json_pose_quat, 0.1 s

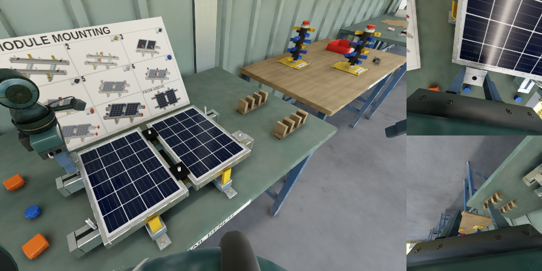R 439 -351 261, 51 0 -86, -2 100 -1, 60. L 367 404 125, -1 0 -100, -70 -71 0, 40. Base. Head 8 43. Camera 111 12 506, 72 11 -68, 15 -99 0
{"right": {"position": [0.439, -0.351, 0.261], "rotation": [0.265, -0.011, 0.964, -0.004], "gripper": 0.060}, "left": {"position": [0.367, 0.404, 0.125], "rotation": [0.001, 0.925, -0.380, -0.003], "gripper": 0.040}, "base": [0.000, 0.000, 0.000], "head": [0.148, 0.750]}

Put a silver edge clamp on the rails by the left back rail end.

{"left": {"position": [0.367, 0.404, 0.120], "gripper": 0.001}}
